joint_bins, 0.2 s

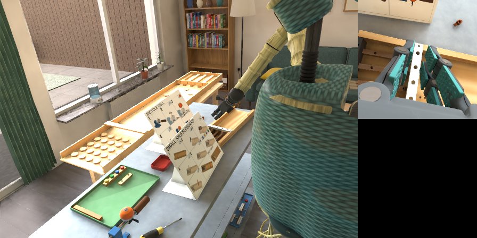R joints 149 56 -14 118 11 23 116, 657 -581 146, 64 -9 -76, -11 -99 2, 21. Torso joints 775. Base. Camera -87 845 928, 53 -72 -44, -82 -56 -8

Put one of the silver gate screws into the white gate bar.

134 105 135 141 158 149 142 48 127 128 128 128
